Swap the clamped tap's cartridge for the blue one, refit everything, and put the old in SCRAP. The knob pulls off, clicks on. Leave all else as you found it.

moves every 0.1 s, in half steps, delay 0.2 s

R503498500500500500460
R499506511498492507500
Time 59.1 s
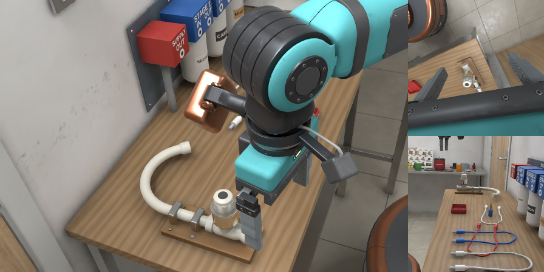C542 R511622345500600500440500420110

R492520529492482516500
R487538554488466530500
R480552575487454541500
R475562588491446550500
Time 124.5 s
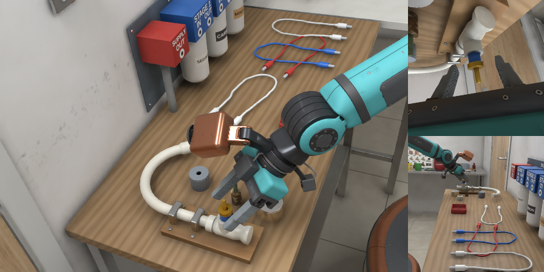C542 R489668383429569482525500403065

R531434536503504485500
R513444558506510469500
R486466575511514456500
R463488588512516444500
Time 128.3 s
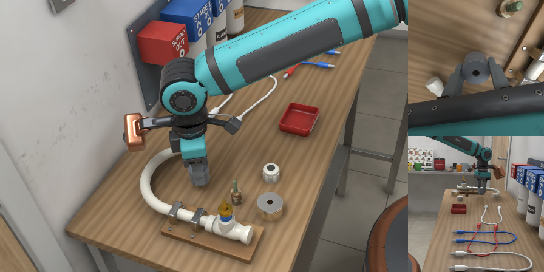C542 R478679418500600500514500401042

R525452445499362498500
R525456445499360498500
R525456445499360498500
R525456445497360500500
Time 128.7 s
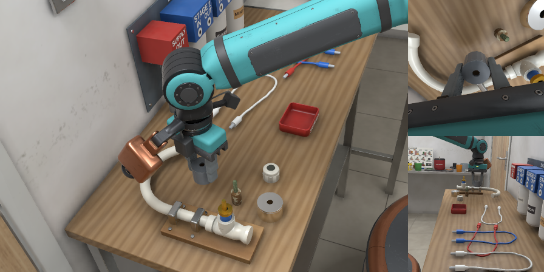C542 R481670409500600501581501441042

R525454445499362498500
R526454446499362498500
R525454445500360500500
R525456445500360500500
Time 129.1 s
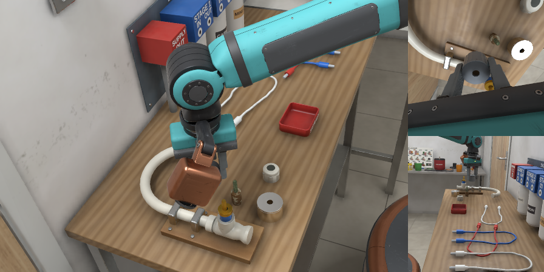C542 R485662399500600500597500523042

R525460445500362500500
R523470449500372500500
R517496461499400498500
R513518474499434498500
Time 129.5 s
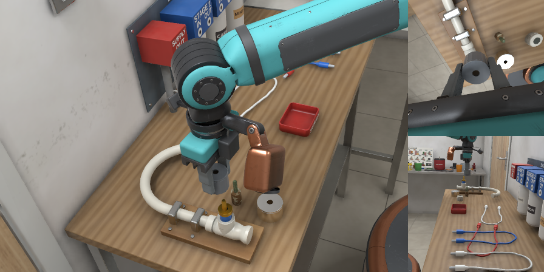C542 R489655389499600500546500589042

R506522488500468500500
R505510496
R503500500500498500500
hold
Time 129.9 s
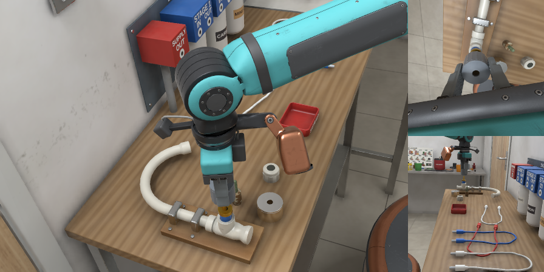C542 R491656383500600500499500600042

R503498500
R503500500
R503514500
R503532500
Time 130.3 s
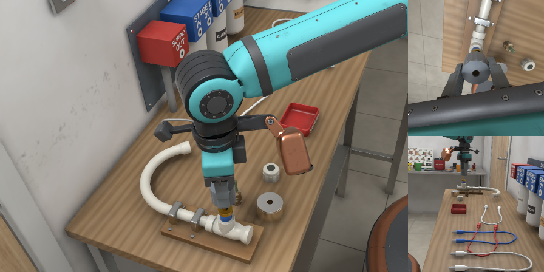C542 R491657383500600500498500600042

R503542500
R503542500
R503534500
R501528502
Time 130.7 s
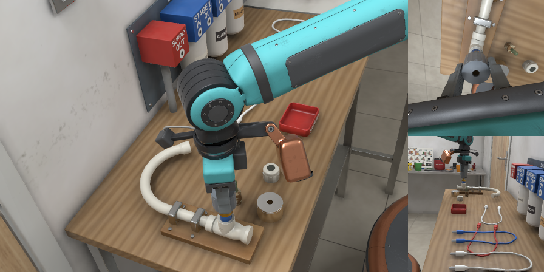C542 R491661383500600500498500600042

R501522502
R503520500
R503520500
R503518500
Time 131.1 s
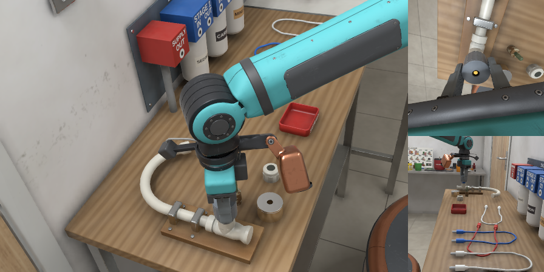C542 R491667383500600500498500600042

R503512500
hold
hold
R503504500500546500500
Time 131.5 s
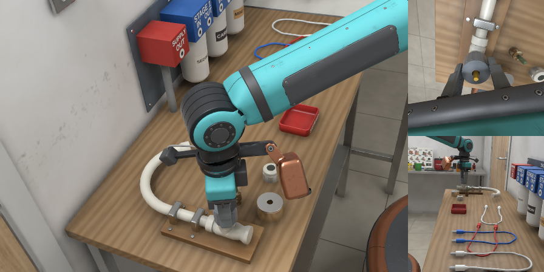C542 R491671383500600500498500600042

R503504500500592500500
R503504500500628500500
R503504500500634500500
R503504500500636500500
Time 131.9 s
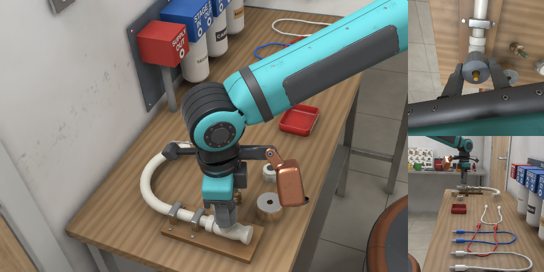C542 R491671383500600500521500598042

R503504500500636500500
R503504500500636500500
R503504500500636500500
R503504500500636500500
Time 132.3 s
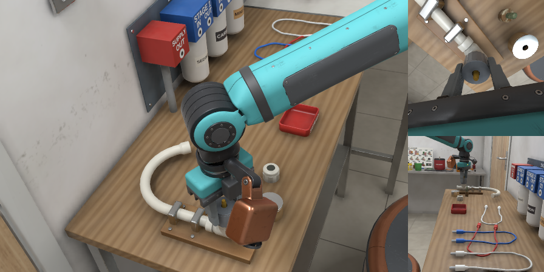C542 R491671383500600500586500551042

R503504500500636500500
R503504500500636500500
R503504500500638500500
R503504500500638500500
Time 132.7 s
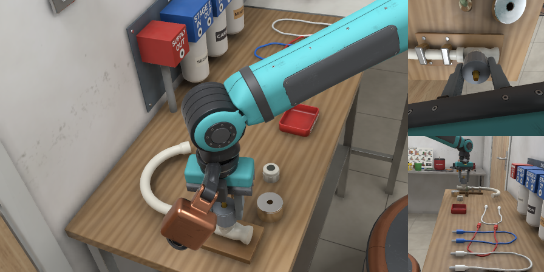C542 R491671383500600500596500471042

R503504500500636500500
R503504500499636498500
R503504500499636498500
R503504500499636498500
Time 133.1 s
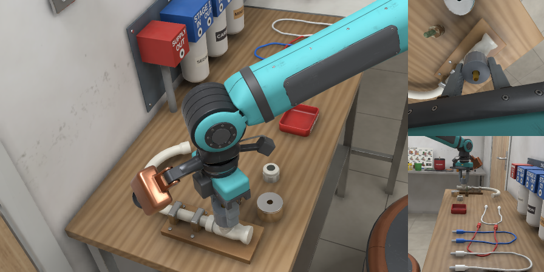C542 R491671383499600500543500410042

R503504500499636498500
R503504500499636498500
R503504500500636500500
R504504502500636500500
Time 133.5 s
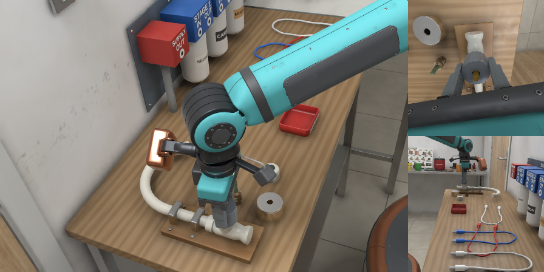C542 R491671383500600500462500407042

R504504502500636500500
R504504502500638500500
R504504502500638500500
R503504500500636500500
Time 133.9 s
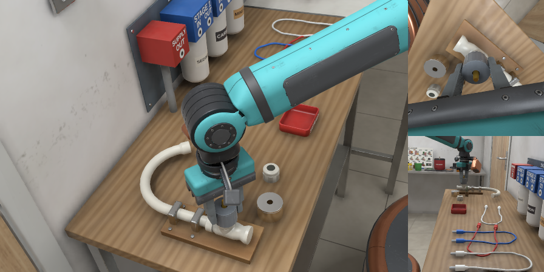C542 R491671383500600500406500466042

R503504500500636500500
R503504500500636500500
R503502500500630500500
R503502500500590500500
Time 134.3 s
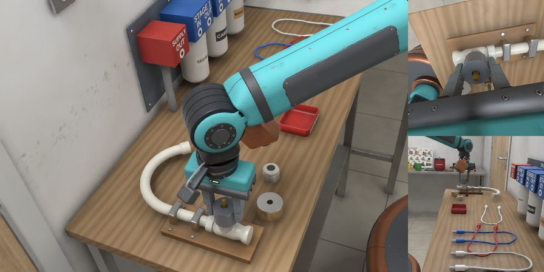C542 R491671383500600500411500547042

R503502500500546500500
hold
hold
hold
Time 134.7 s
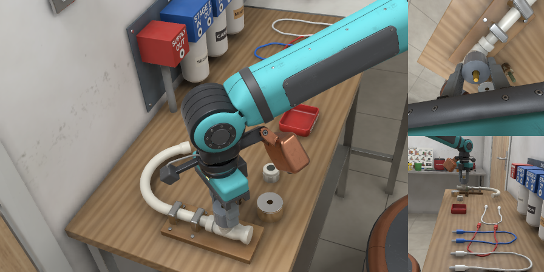C542 R491671383500600500453500588042

R503502500500500500514
hold
hold
hold
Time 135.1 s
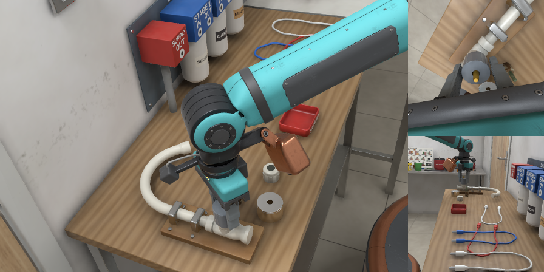C542 R491672383500600500454500589056

R503496500498476501500
R503494500498432501500
R503494500500392500500
R503492500501372502500
